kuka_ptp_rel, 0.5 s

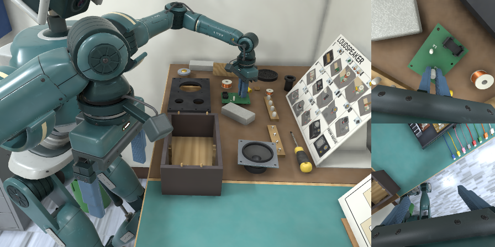R joints 123 63 -89 104 -66 115 -133, 382 -313 309, 0 0 -100, 0 -100 0, 110. L joints 99 84 -110 92 -90 79 -128, 395 516 30, 0 0 -100, -70 71 0, 12. Torso joints 321. Base. Camera 606 -600 656, -31 76 -57, 93 38 0

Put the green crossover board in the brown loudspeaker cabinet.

R: PTP_REL {A1 0.00, A2 0.06, A3 0.01, A4 0.03, A5 0.00, A6 0.00, A7 -0.02}
L: PTP_REL {A1 1.66, A2 0.59, A3 1.96, A4 0.63, A5 0.09, A6 3.61, A7 0.06}
L: GRIP(0.0)
